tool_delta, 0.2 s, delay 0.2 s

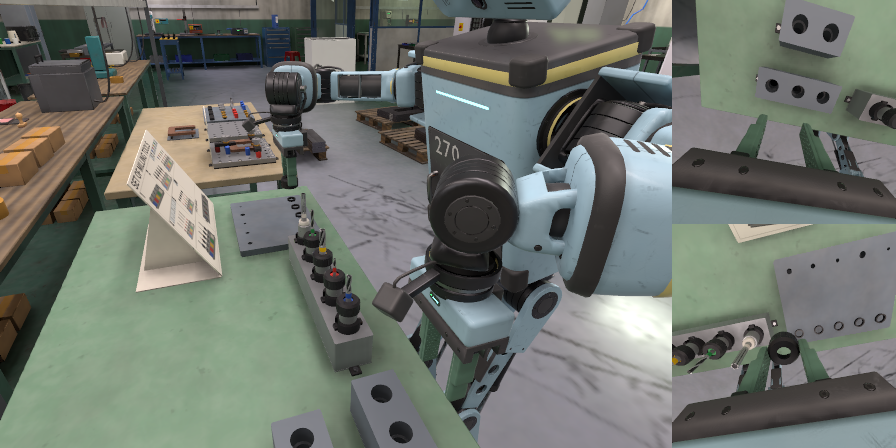R -112 362 897, 0 100 1, -34 -1 94, 40. L 122 355 309, 0 100 0, -31 0 95, 46. Base. Camera 1413, 0 48 88, 100 -1 0

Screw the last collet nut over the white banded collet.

R491438474501501423490 L500500500500500500500 B500500500
